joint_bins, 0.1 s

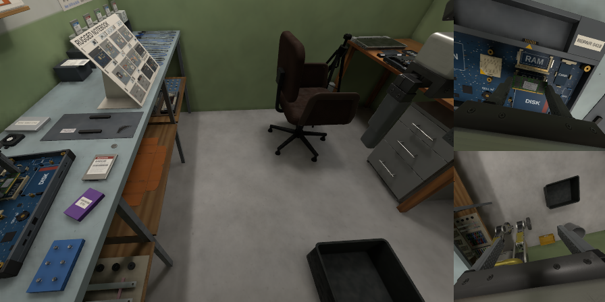R joints -14 120 37 126 -54 88 -131, 305 -265 1140, 0 0 -100, 0 -100 0, 110. L joints 91 75 -109 67 -83 74 90, 415 569 904, 0 1 -100, 99 16 0, 67. Torso joints 440. Base. Camera 120 -2 1314, 69 -2 -72, -3 -100 0

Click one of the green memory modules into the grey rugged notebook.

128 128 128 128 128 128 128 255 126 127 128 127 129 126 128 131 128 128 128 128
